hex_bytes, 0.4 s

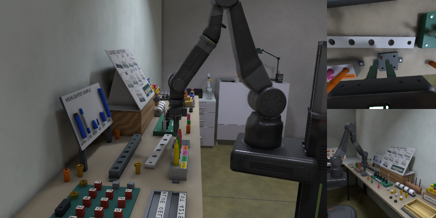R 56 372 1123, 0 100 0, 12 0 99, 22. Base. Camera 437, 0 23 97, 100 0 0

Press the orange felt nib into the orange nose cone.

8007FE93F800800800CC7800800800
